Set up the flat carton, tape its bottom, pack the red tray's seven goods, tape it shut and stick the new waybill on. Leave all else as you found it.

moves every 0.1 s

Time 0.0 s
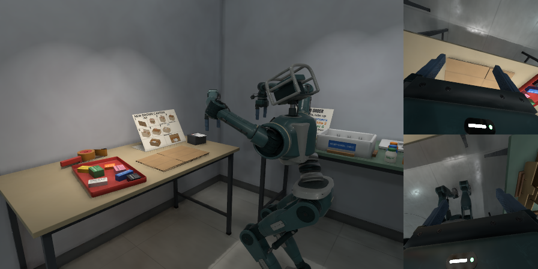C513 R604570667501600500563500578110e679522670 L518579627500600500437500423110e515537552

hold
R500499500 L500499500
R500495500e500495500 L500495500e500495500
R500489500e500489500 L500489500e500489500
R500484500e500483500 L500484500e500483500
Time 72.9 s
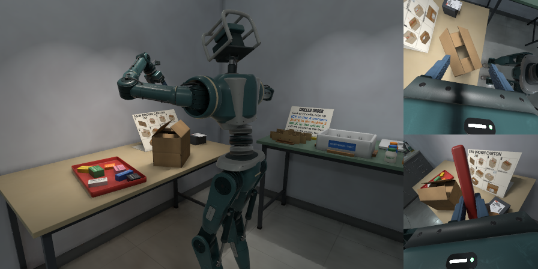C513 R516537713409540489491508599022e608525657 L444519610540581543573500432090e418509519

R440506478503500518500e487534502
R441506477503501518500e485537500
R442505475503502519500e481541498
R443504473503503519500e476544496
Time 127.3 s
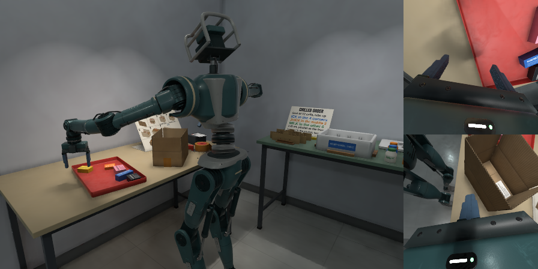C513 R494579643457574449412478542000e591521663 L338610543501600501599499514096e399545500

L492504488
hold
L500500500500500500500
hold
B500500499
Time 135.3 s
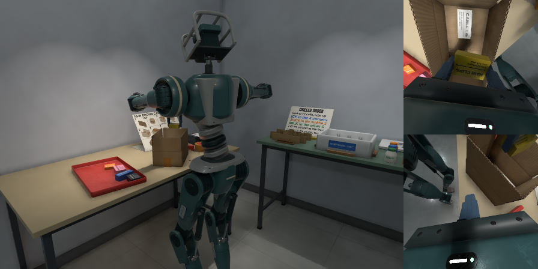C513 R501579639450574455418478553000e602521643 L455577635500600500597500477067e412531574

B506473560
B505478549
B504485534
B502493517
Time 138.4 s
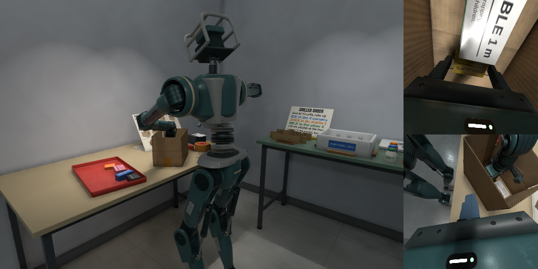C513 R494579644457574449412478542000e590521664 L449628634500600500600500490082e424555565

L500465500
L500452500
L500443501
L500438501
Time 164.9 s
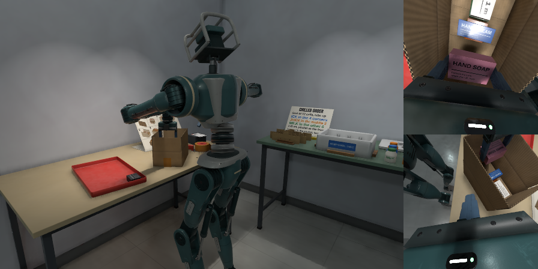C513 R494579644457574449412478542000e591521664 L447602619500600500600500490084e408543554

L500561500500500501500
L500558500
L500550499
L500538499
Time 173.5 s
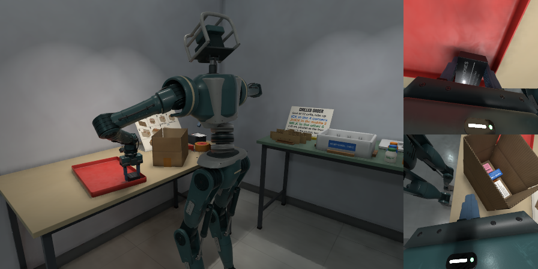C513 R494579644457574449412478542000e590521664 L406628552500600500582500557054e404543482

L508459515501505499500
L516455527500509498500
L522455538500513497500
L525455543500516497500
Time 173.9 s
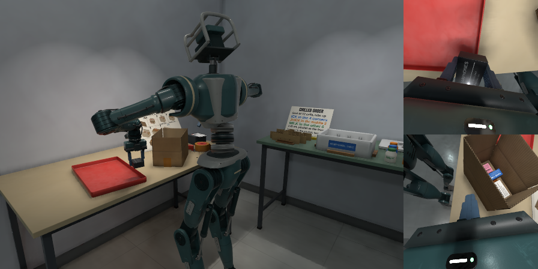C513 R494579644457574449412478542000e590521664 L412610562502600501589498546054e401541488

L526455543500516498500e485498545
L527456542500515499500e486494549
L527456541500514499500
L528458543500515499500
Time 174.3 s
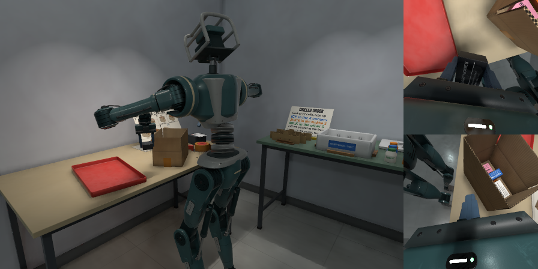C513 R494579644457574449412478542000e590521664 L424591580504600500597496525054e396539509

L529461545500515500500
L529468548500514501500
L529476552501514501500
L529486555501513501500
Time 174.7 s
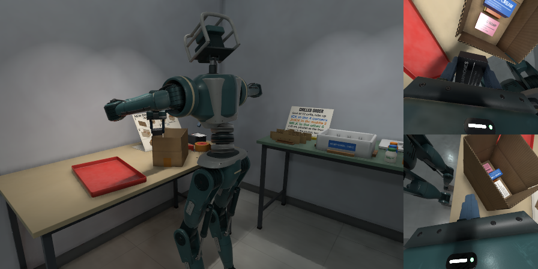C513 R494579644457574449412478542000e590521664 L437577600503600499600497503054e398535536

L527496554501511502500
L521502543501508502500
L514503528501505502500
L506502514
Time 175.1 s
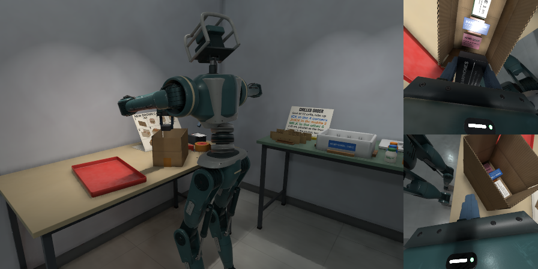C513 R494579644457574449412478542000e590521664 L446576618500600499600500491054e406533555

L501501504501501500500
hold
hold
hold
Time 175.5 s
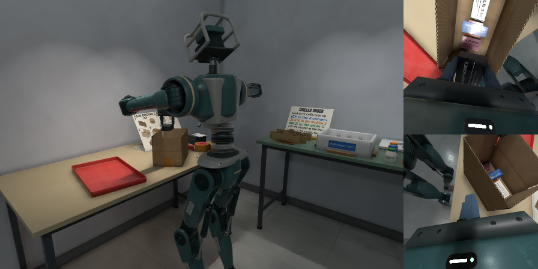C513 R494579644457574449412478542000e590521664 L447576619500600500599500490054e406533556

hold
L500501500
hold
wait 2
L500511500
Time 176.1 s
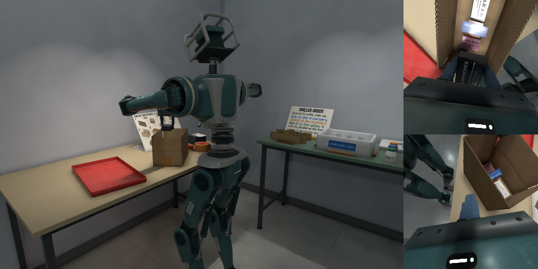C513 R494579644457574449412478542000e590521664 L447577619500600500599500490054e406533556

L500525500
L500544500
L500558500
L500566499
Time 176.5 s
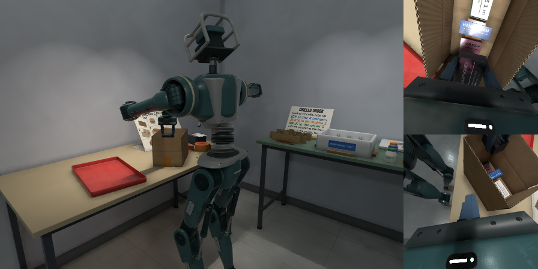C513 R494579644457574449412478542000e590521664 L447594619500600500599500490054e408542554

L500565499
L500557499
L500545500
L500530500
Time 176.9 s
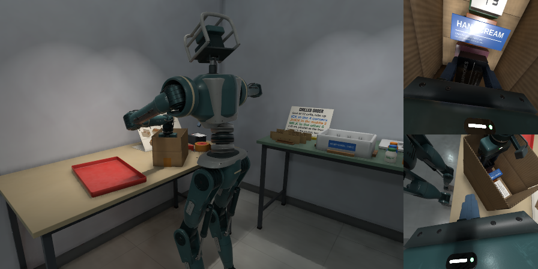C513 R494579644457574449412478542000e590521664 L447618619500600500600500490054e412552552

L500517500500500500515
hold
L500501501
hold
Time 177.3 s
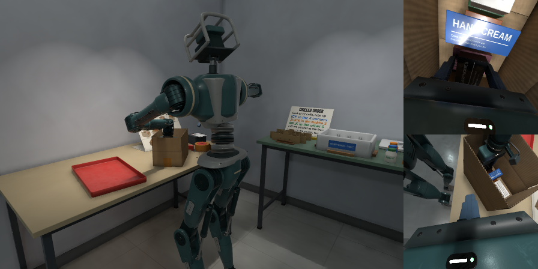C513 R494579644457574449412478542000e590521664 L447623619500600500600500490069e413554552

hold
hold
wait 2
R491499505 L500492500
R480497512500499500500 L500482500
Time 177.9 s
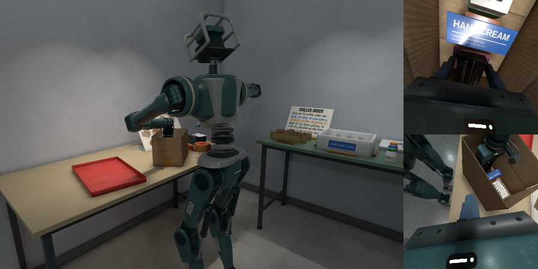C513 R491578646457574449412478542000e589521665 L447620619500600500600500490069e413554553

R465494521 L500467500
R452491528499498500500 L500454500
R445489531 L500443501
R444489531e444508517 L499440500
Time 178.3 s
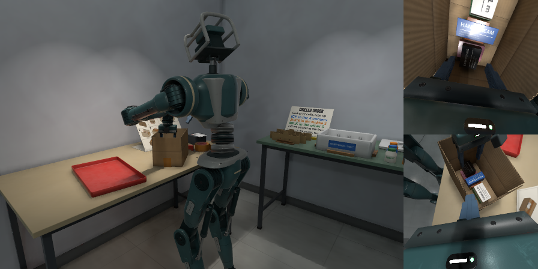C513 R471575658458574447411478540000e571527674 L447600619500600500599500490069e409546553

R443489532500499500500e440504513 L498439500500503500500
R444490532e439503508 L496443500500507500540
R443489532e437500503 L489452500499518500500
R443489531e434496498 L482462500499528500500
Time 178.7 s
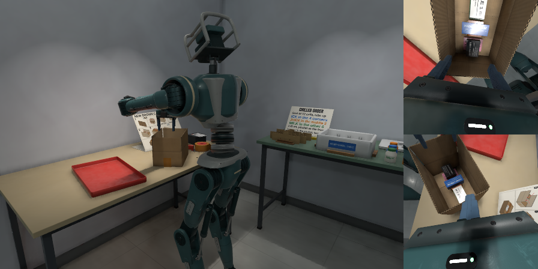C513 R447570672459574446410479539000e545528678 L443577619500600500596500471088e405534554

R445489529501502500500 L478472500499534500500
R449490527502503501500 L476478499500536500500
R460491521502503501500 L475480499500537499500
R472494515 L475480499499539499500e494480492
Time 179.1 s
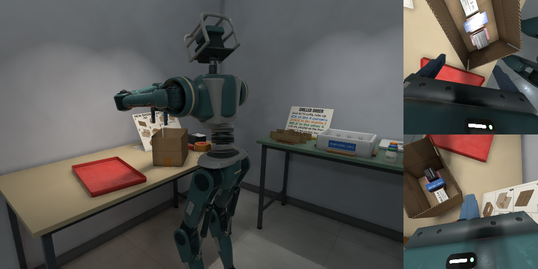C513 R428566682457574448412478541000e519526673 L433567619501600500568499427109e402526551

R485497508501502500500 L475479500499540500500e494475491
L475479500500539501500
L476480499500538500500
L476480499500538500500
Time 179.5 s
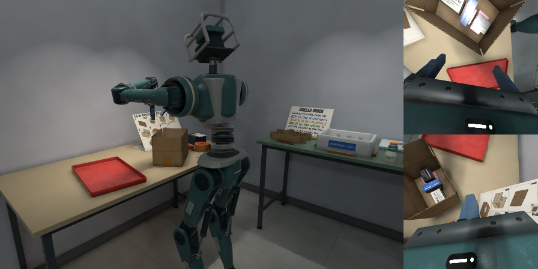C513 R426566683457574449412477542000e513525671 L423559619500600499517499401109e400518548

R500500501 L480484499501530500500
L487489499500521500500
L494495499500511500500
L498498500500504500500
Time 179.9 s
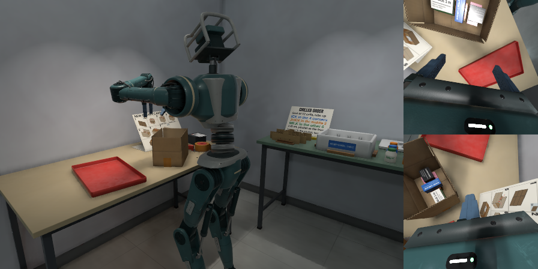C513 R426566683456574449412477542000e513525671 L418555618500600500490500400109e400516547

hold
hold
hold
B493497500
B481491500
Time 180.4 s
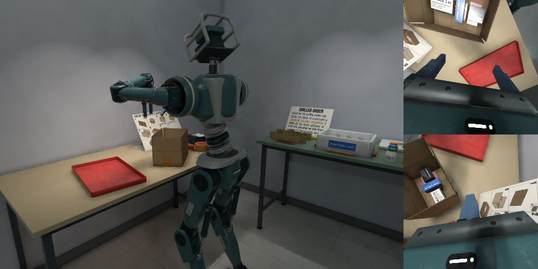C513 R426566683457574449412478542000e514525671 L418555618500600500490500400109e400515546

B467484499
B459480499
B460481500
B470485500
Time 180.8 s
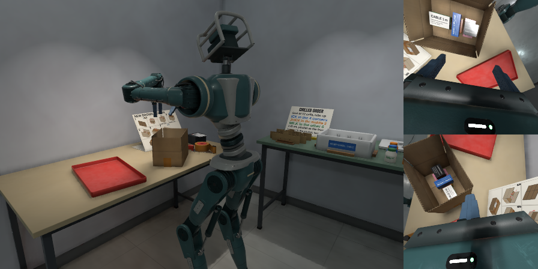C513 R444565679456574449412477542000e531525666 L436554614500600500490500400109e417516542

B485493500
hold
hold
hold
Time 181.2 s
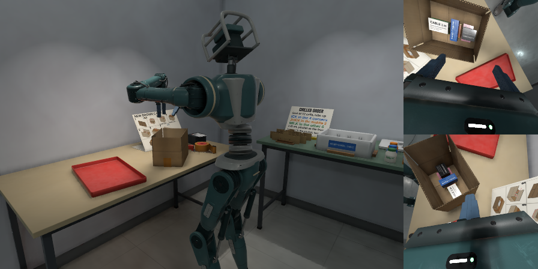C513 R447566677456574449412477542000e535525665 L439555613500600500490500400109e421515541

hold
hold
hold
hold
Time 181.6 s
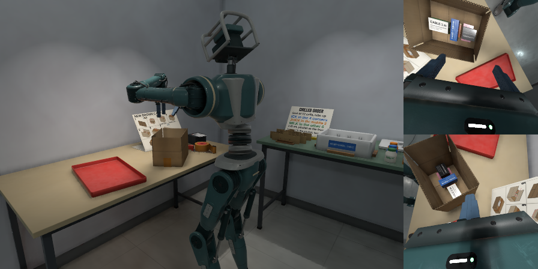C513 R447566678456574449412477542000e535525665 L439555613500600500490500400109e421516541

R500503500e500503500 L500503500e500503500
R500509500e500509500 L500509500e500509500
R500517500e500517500 L500517500e500517500
R500524500e500522500 L500523500e500522500
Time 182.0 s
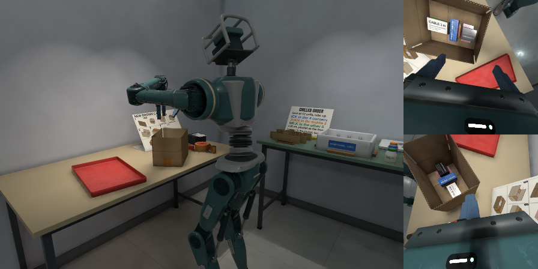C513 R447570678456574449412477542000e535529665 L439559612500600500490500400109e421519541

R500526500e500523500 L500525500e500523499
R500526500e500524500 L500526500e500523499
R500524500e500524500 L500524500e500523500
R500522500e500523500 L500523500e500523500
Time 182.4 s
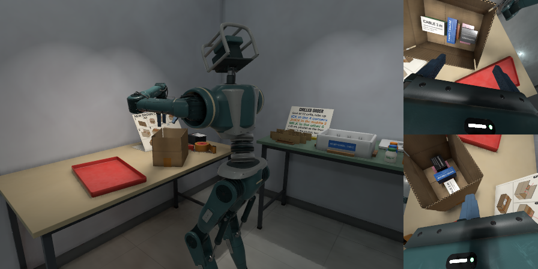C513 R447581677456574449412477542000e535539665 L439570612500600500490500400109e421529541

R500521500e500522500 L500521500e500523500
R500521500e500522500 L500521500e500522500
R500522500e500522500 L500522500e500522500
R500519500e500520500 L500519500e500520500
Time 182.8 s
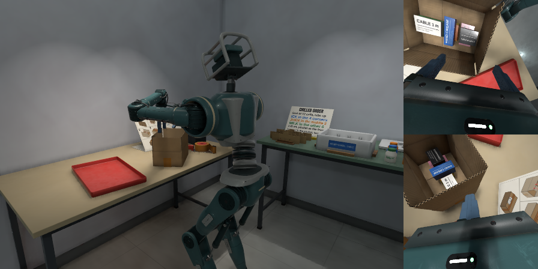C513 R447590678456574449412477542000e535548665 L439579612500600500490500400109e421539541

R500512500e500515500 L500512500e501515500
hold
hold
hold
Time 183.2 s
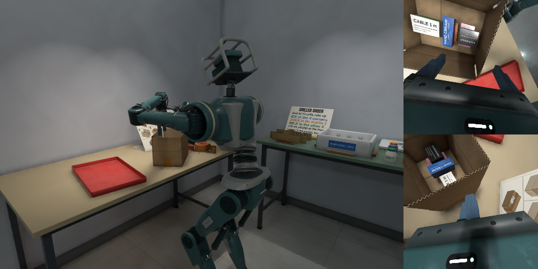C513 R447593677456574449412477542000e535552665 L439582612500600500490500400109e421543541

hold
hold
R500501500 L500508500
L500516499
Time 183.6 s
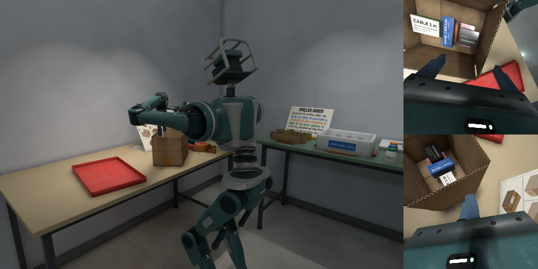C513 R447593678456574449412477542000e535552665 L439583613500600500490500400109e421543541

R500501498 L501524500
R500500495 L501527501
R499498488 L501519505
R498496482 L501508508
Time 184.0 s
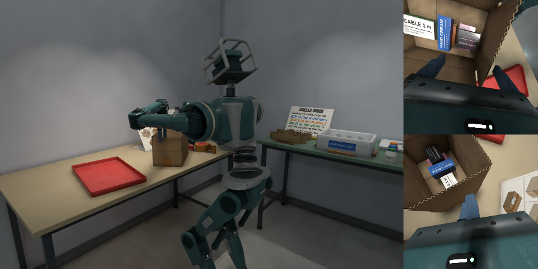C513 R447593675456574449412477542000e536552666 L439592613500600500490500400109e421548541

R498497477 L501501512
R498500475 L501500515
R498505474 L501500518
R498510474 L502502520
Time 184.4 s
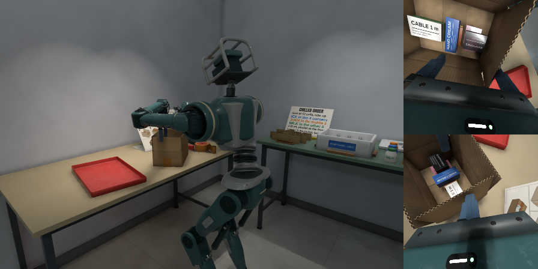C513 R446593665456575450413477543000e541554668 L440593619500600500490500400110e424548546

R498515477 L502505521
R498520481e503507500 L502507522
R498523488e501508499 L502510522
R499524494e498508499 L502514522
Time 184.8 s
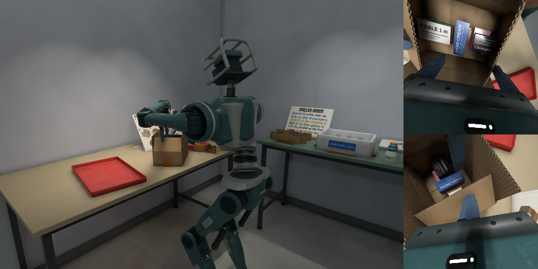C513 R445599657456574449412477542000e542557668 L441595627500600499490499400110e428548554

R500523500 L502518519
R500522503 L502520517
R501517505 L501521514
R501512505 L501521511
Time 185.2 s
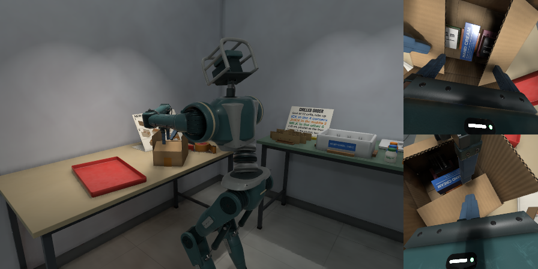C513 R445605656456574449412477542000e542560667 L441602634500600499490499400110e433551560

R501508504 L500515506
hold
hold
hold
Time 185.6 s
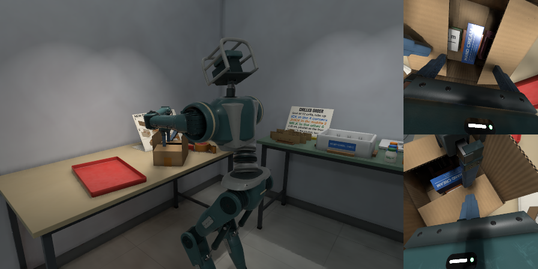C513 R445607656456574449412477542000e542560667 L442606636500600499490499400110e434553561

R500505504 L500508502
R501504504 L500513503
R503496507 L500513503
R507483510 L500509502
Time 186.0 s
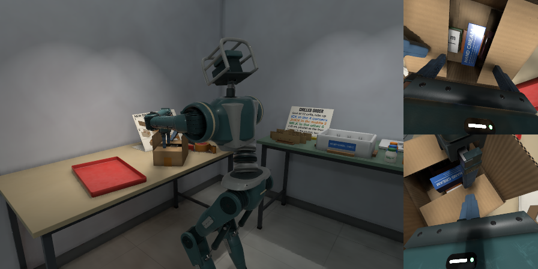C513 R446607658456574449412477542000e542560667 L442609636500600499490499400109e435554561

R512465513
R519455516
R530453514e528478510
R540459509e539481510
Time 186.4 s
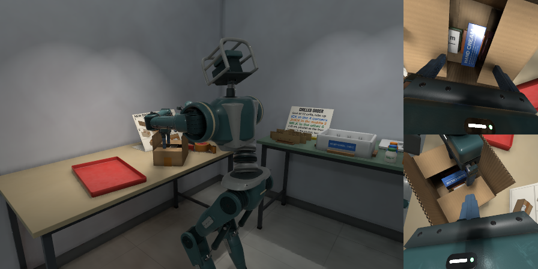C513 R454589663456574450412477542000e550553670 L442609636500600500490500400109e435554561

R545468501500502500500e549487508
R546478491499504500500e553490505
R542490476499509501500
R536502463498514501500
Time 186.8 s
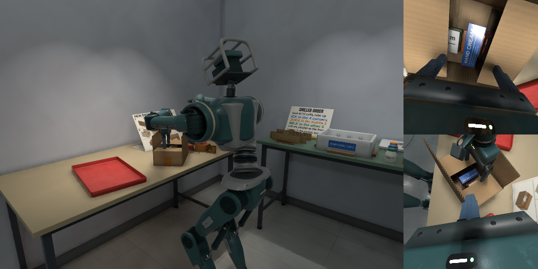C513 R473579659452574453416476549000e573548672 L442609636500600500490500400109e435554561

R530511456498515501500
R523515457498514501500
R507520467498510501500 L500503501500500500500
R492522479499505501500
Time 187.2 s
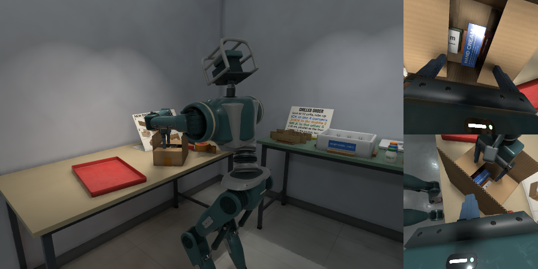C513 R482585642442572463428476565000e589549669 L442609636500600500490500400109e435554561

R481515490499502500500
R477505498
R477502502
R479504503e478500503
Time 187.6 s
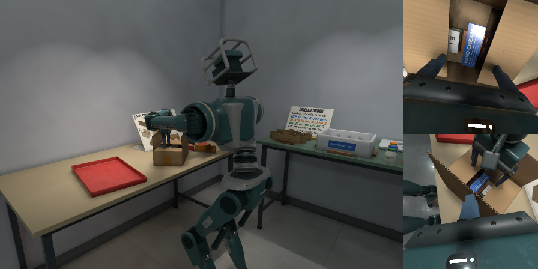C513 R473589640441572463429476567000e580551671 L442609636500600499490499400109e435554562

R481507503e480501502
R481511503e483501502
R482515503e483504501
R482518503 L501502501
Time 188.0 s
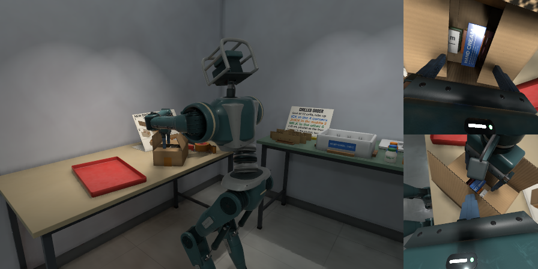C513 R466591640441571463429476567000e573552672 L442609636500600499490499400109e435554562

R484521503 L501493501
R487525502 L500482501
R491526502 L500466500501499499500
R494526501 L498455497501496497480
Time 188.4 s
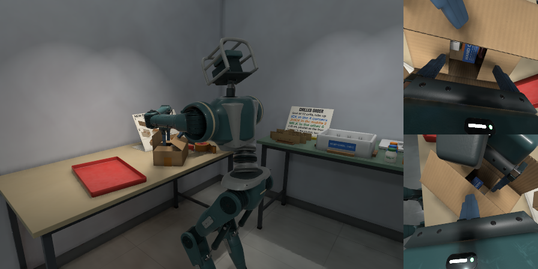C513 R459598641440571463430475567000e567555672 L442601636500600500491500400109e435550561

R498522501 L495459492503490493500
R500517501 L491471488504484489500
R501511501 L488480485505480486500
L487484484506478484500
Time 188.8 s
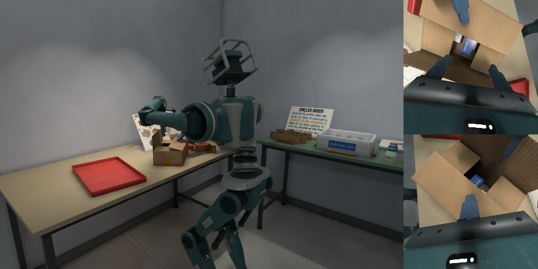C513 R458603641440571463430476567000e565557672 L438587632514599507512505401089e428547554

R502506500 L487486483507477483500
L487485483506477483500
L486485483506476483500
L486486484506477484500
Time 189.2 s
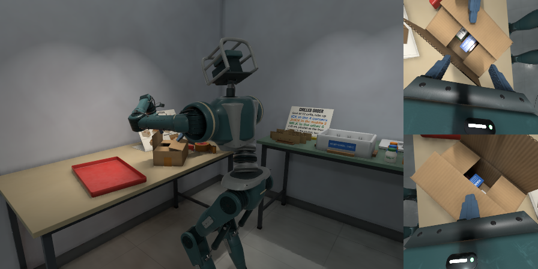C513 R458603641440571463430476567000e565558672 L432581625532591524547507412089e420551539

L486490485506478485500
L488496487505481486500
L493515491504487490500
L499531495502493495500
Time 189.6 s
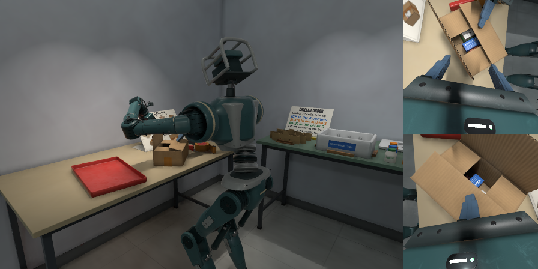C513 R458604641440571463430475567000e565558672 L428580619541582541570501428089e417557525

L508530498
L516519499
L520511499
L521508498
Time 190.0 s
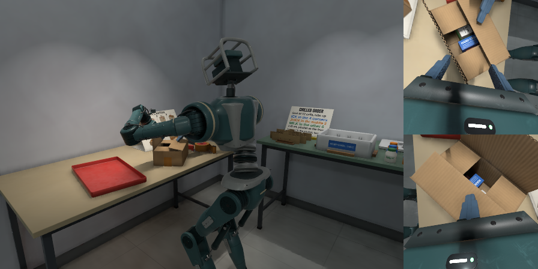C513 R458604641440571463430476567000e565558672 L433589618541581542571500430090e417562522

L522510498
L522513498
L521518498
L519521498
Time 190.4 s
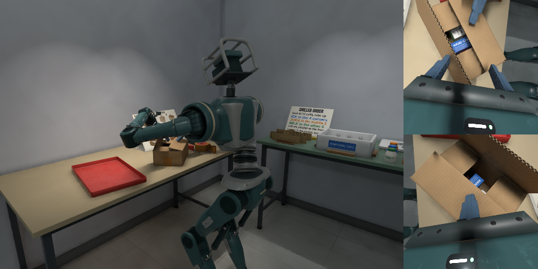C513 R458604641440571463430476567000e565558672 L441593617540581543572502430090e417565520

L516523499
L512525499
L509525499
L506525499
